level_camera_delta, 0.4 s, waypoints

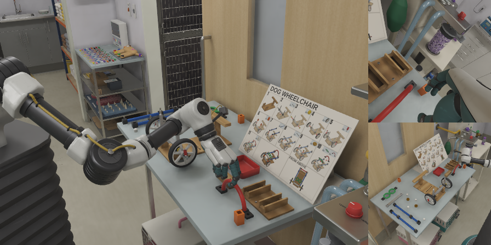R 96 612 906, 0 100 5, 66 3 -75, 42, tips 15 18 124, 23 75 126, 6 75 125, -10 40 66, -21 39 59. Base. Camera 734, -2 42 91, 100 5 0

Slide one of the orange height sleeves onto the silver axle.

R534530436495541502501t500499500i500499500m500500500r500500500l501500501
